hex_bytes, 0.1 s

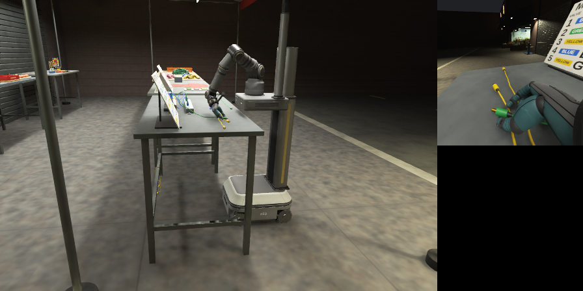R 36 372 1731, 66 68 -32, -44 0 -90, 14, tips 13 21 104, 13 58 105, 5 37 62. Base. Camera 1203, 1 31 95, 100 -2 0

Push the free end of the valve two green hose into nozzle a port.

8017F7808800800800DEA8018338008027E97FC800800800800800800
